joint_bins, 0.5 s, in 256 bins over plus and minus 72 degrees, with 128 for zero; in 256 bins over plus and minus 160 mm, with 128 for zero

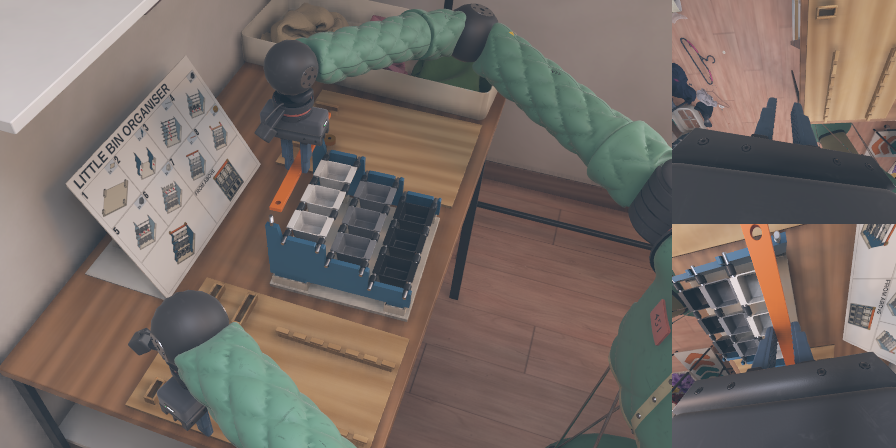R joints 102 59 -82 104 100 -106 155, 738 -368 235, -1 0 -100, 95 -32 -1, 21. L joints 120 32 -112 89 -66 85 13, 841 134 226, 0 0 -100, -62 -79 -1, 22. Torso joints 490. Camera 678 604 1105, -1 -69 -73, -100 2 0

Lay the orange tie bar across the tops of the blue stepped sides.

126 128 128 129 127 130 129 0 128 128 128 128 128 128 128 50 128
